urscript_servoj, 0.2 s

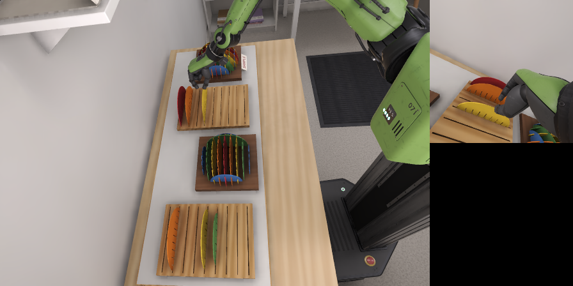R joints -51 132 95 -9 146, 572 -412 134, 10 11 -99, 97 -23 8, 5, tips 15 33 125, 15 61 125, 7 44 74, -10 40 66. Torso joints 723. Base. Camera 473 305 843, 8 -53 -84, -99 9 -15
servoj([-0.8868, 2.3072, 1.6650, -0.1640, 2.5549])
rq_move(242)
set_thumb([0.015, 0.033, 0.125])
set_index([0.015, 0.061, 0.125])
set_middle([0.007, 0.044, 0.074])
set_ring([-0.010, 0.040, 0.066])
set_torso([0.723])
set_base([0.000, 0.000, 0.0000])

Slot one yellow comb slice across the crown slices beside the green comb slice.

servoj([-0.9133, 2.3237, 1.6652, -0.1881, 2.5622])
rq_move(243)
set_index([0.015, 0.062, 0.125])
set_base([0.000, 0.000, -0.0007])
